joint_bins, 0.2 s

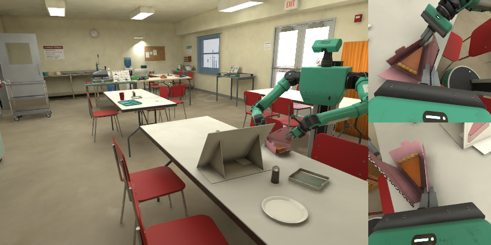R joints 35 32 -41 84 -118 52 -25, 706 -158 773, 46 54 -70, 77 -64 1, 1. L joints 75 19 -92 62 -53 58 -65, 683 -25 847, -15 -70 -69, -99 8 14, 2. Torso joints 621. Base. Camera 2226 509 1394, -69 -67 -27, -69 72 -2

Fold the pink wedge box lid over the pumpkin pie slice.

128 128 128 128 128 128 128 0 128 118 132 105 135 144 123 0 128 128 128 128
